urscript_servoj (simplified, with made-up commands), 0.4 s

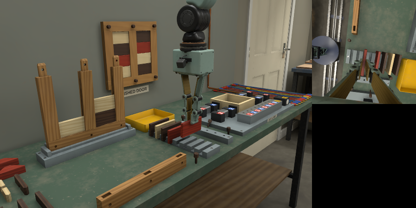R joints -9 33 122 0 25 99, 654 102 103, 1 0 -100, 100 1 1, 11. Torso joints 135. Base. Camera 87 803 412, 71 -65 -28, -69 -73 -3
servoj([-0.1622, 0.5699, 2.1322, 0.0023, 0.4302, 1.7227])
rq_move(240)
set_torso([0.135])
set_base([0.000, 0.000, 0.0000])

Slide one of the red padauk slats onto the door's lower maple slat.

servoj([-0.2113, 0.4832, 2.0208, 0.0090, 0.5978, 1.7319])
rq_move(255)
set_base([0.000, 0.000, 0.0001])
